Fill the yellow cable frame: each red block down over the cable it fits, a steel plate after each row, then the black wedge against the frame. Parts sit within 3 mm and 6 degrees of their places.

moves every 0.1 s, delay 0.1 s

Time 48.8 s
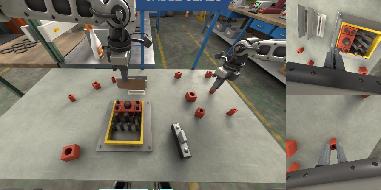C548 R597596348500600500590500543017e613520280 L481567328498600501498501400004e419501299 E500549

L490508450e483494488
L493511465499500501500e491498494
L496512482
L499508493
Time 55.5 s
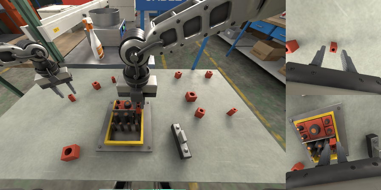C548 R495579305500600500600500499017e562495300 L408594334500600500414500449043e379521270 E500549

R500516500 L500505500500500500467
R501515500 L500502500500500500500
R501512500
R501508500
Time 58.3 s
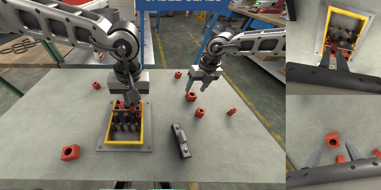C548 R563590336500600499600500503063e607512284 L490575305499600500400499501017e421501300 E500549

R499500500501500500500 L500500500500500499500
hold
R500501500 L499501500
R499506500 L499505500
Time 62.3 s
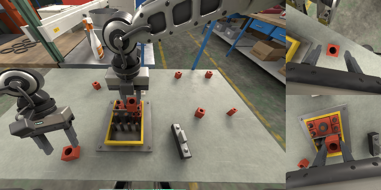C548 R487572305500600500600500499036e558494300 L437588272513588455404500473063e372524255 E500549

R489510496 L500501500499500500500
R497505499 L500500500
hold
hold
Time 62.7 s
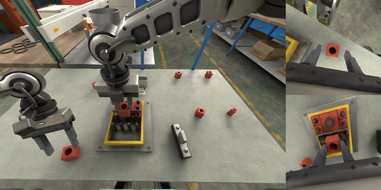C548 R483575303500600500600500499036e551496301 L436589272513588454404500472063e372525255 E500549

R500504501 L500507500
R501509501 L500514500
R501512500 L499515500
R500512500500501500500 L499513500
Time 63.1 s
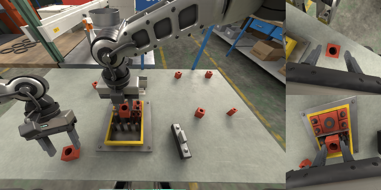C548 R483578303500600500600500499036e550497302 L436593271513588454404500472063e372525256 E500549

R499514500 L500510500
R500516500 L500506500500500500466
R501517500 L500502500
R501514500
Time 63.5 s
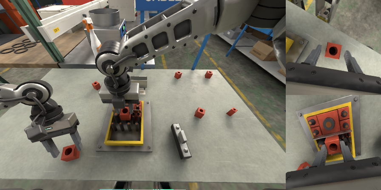C548 R483585303500600500600500498037e549500303 L436596271513588454404500472038e373526257 E500549

R501509500
hold
hold
hold
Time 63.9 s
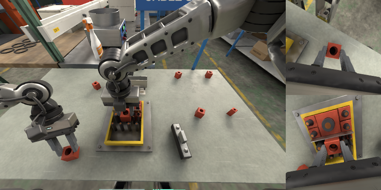C548 R483587303500600500600500498038e548501303 L436596271513588454404500472036e373526257 E500549

L500500500501500500504
R500499500500500500490
L500500500500500500500
hold
hold
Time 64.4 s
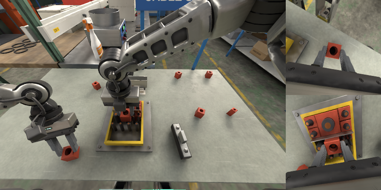C548 R483587303500600500600500498038e548501303 L436596271513588454404500472036e373526257 E500549

hold
R500500500500500500510
R500500500500500500504
hold
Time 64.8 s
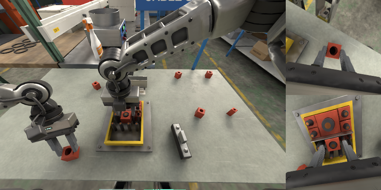C548 R483587303500600500600500498045e548501303 L436596271513588454404500472036e373526257 E500549

R500497500
R502494500500499500500 L500498500
R509489500500497500500 L500489500
R520486501500495500500 L501476500
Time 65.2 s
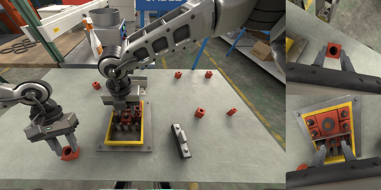C548 R483585303500600500600500500043e549501303 L436596271513588454404500472036e373526257 E500549

R537487504500494500500 L504461503500502500500
R552492505500493499500e550491492 L508453507500505500500
R559497505500493499500e555494488 L518456515499507500500
R559499505499493500500e557499485 L528465524499507500500
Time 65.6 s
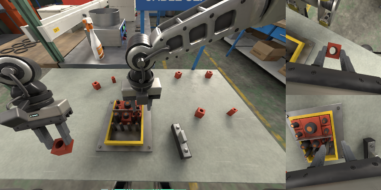C548 R502580305500600501600500509043e565497301 L439578274511588454403500477036e373523257 E500549

R559500506499493500500 L536479532500507500500
R559500505500493499500 L540491535500507500500
R559500505500493499500 L541498535500507500500
R559500505500493500500 L541501535500507500500
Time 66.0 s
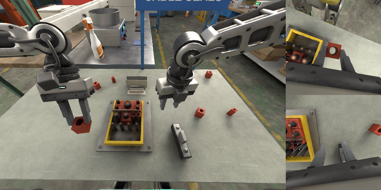C548 R527580307500600500598500520043e590498292 L454570288505588452401500488036e386513278 E500549

R559500505500493500500 L539505534500507500500
R559500505500493499500 L535508531501506499500
R559500505500493499500 L524511521501505499500
R559500505500493499500e534528458 L512512511501504500500e518503511
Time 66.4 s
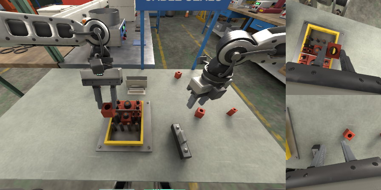C548 R553580309499600500595501531043e612505276 L471572301501588452400500498036e404512296 E500549

R559500505500493499500e529532459 L504508505501503500500e508500504
R559500506500493499500 L500503502
R560501506500493499500 L499501500500500500500
R558503506500493499500
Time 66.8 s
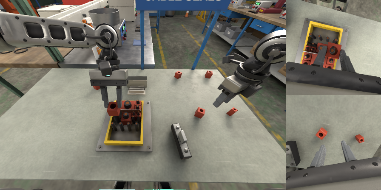C548 R579580311500600500591501541043e625518258 L473575303499588453400500501036e409513299 E500549

R553511505500493499500
R545519504500493499500
R528521503500494500500
R512517502501495500500
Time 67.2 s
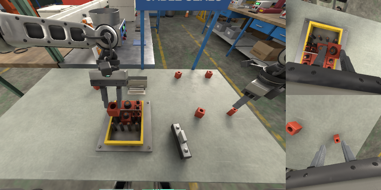C548 R601586313500600500587500550043e628525247 L473575303499588452400500501036e409513299 E500549

R504509501501497499500
R501503500
hold
hold
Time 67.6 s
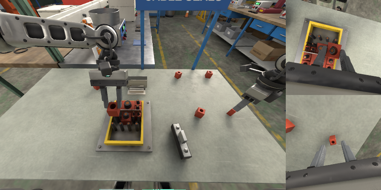C548 R603590313500600500585500553043e629526246 L473575303499588452400500501036e409513299 E500549

R499506500 L500504500
R499512500 L500509501
R499513500 L500512500
R500511500 L500513500
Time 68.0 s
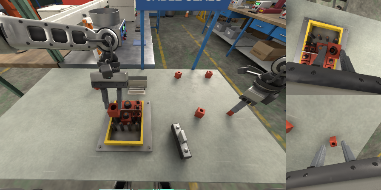C548 R602593313500600500585500553043e628526246 L472578303499588452400500501036e409514299 E500549

R500508500 L500514500
R500505500500500501467 L500515500
L500517500
L500510500
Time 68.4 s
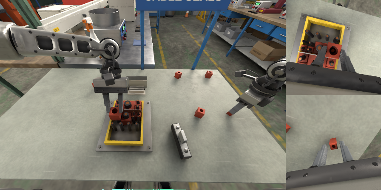C548 R602596313500600500585500553020e628526247 L472584303499588452400500501037e410517300 E500549

R500500500 L500504500
hold
L500500500500500500490
hold
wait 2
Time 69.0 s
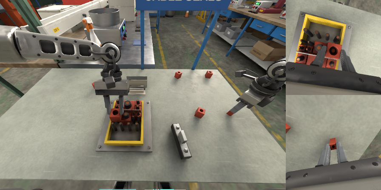C548 R602596313499600500585500553017e628527247 L472586303499588452400500501039e410519300 E500549

hold
R500487500 L500499500500500500510
R499471500 L500499500500500500504
R493456499500503500500 L500497500
R484448498499506500500 L499494502
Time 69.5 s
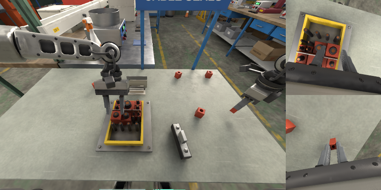C548 R602588313499600500585500553017e629526246 L472586303499588452400500501043e410519300 E500549

R468455497499507499500 L497489510503497500500
R452469495500507500500 L495487521507494500500e495488495
R442484494500508500500 L490490538509492500500e497489496
R439495493499508500500e488479532 L486494552510491501500e500494499
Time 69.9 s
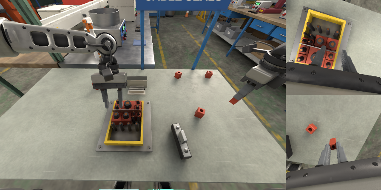C548 R586570311500600501590500543017e627522251 L471581310502591459400500495043e408516299 E500549

R438500493499508501500e484477536 L484497558510491501500e505498502
R437501493500508501500e479477539 L485499558510491501500
R437501493500508501500e473478542 L485501558510491502500
R437501493500508501500e466477543 L485501559510492502500
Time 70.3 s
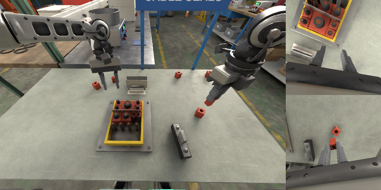C548 R558570308501600500595499532017e620512266 L464580335505596473402500481043e410514300 E500549

R437501493500508501500 L485502559511492503500
R437500494500508501500 L485504558511491503500
R437500494500508501500 L486513553510491503500
R436501494500508501500 L488520545510491504500
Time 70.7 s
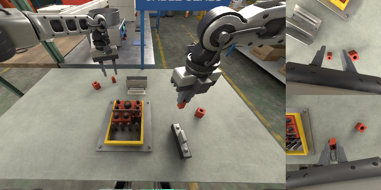C548 R531570305501600500598499520017e602502285 L457581361504599488405500468043e419517304 E500549

R436501493500508501500e441487528 L493522528509493504500
R437501493500508501500e440489522 L498519512507495503500
R440504494500508501500e442495517 L500512503504497501500
R446508495500508502500
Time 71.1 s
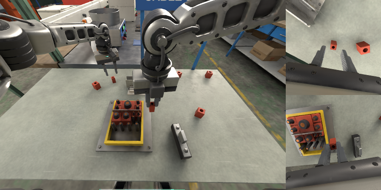C548 R504570302501600500600499508017e576497298 L455589371500600499409500459043e425522307 E500549

R462511497500507501500
R480512499500505501500
R492508500500503501500
hold
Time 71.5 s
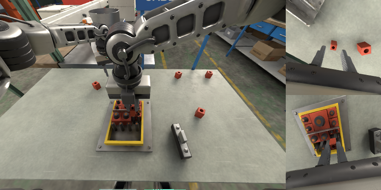C548 R490575300500600500600500499017e559498302 L455590371500600500409500459043e425522306 E500549

hold
hold
hold
R500505500 L500506500500498501500
R501510500 L500512500500497501500
